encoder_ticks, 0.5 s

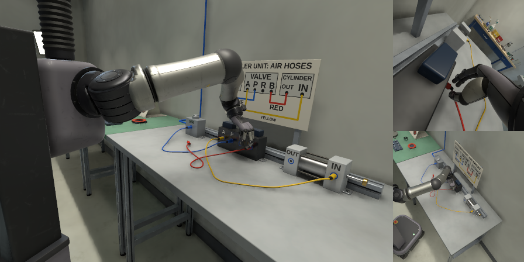R joints 118 44 39 77 93 95 -31, 507 -377 67, 7 -5 -100, -57 -83 0, 17, tips 10 24 104, 20 54 106, 6 54 105, -8 36 48. Torso joints 754. Base. Camera -287 -524 319, 88 40 -26, 43 -90 5
3389,2550,2491,2928,3106,3125,1692,17,10,24,104,20,54,106,6,54,105,-8,36,48,754,0,0,2048

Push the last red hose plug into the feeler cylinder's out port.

3432,2474,2564,3124,3068,3119,1665,22,13,22,105,20,56,106,5,56,106,-8,34,55,754,0,0,2048
